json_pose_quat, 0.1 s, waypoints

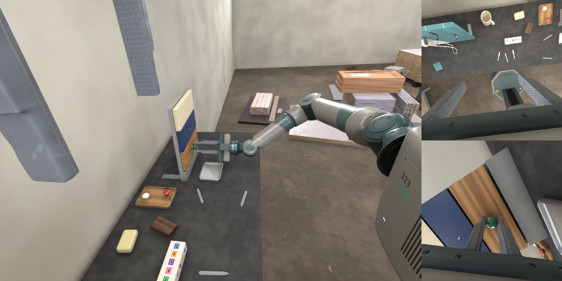R 713 -533 111, 100 0 1, 1 62 -78, 29. L 561 200 625, 0 0 -100, 0 -100 0, 128. Base. Camera 449 355 691, 18 -84 -51, -98 -16 -8
{"right": {"position": [0.713, -0.533, 0.111], "rotation": [0.639, -0.306, 0.634, -0.309], "gripper": 0.029}, "left": {"position": [0.561, 0.200, 0.625], "rotation": [0.000, 1.000, 0.001, 0.000], "gripper": 0.128}, "base": [0.000, 0.000, 0.000]}

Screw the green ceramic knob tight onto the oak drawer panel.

{"right": {"position": [0.713, -0.536, 0.109], "rotation": [0.678, -0.203, 0.677, -0.205], "gripper": 0.023}, "left": {"position": [0.561, 0.199, 0.625]}, "base": [0.000, 0.000, 0.001]}
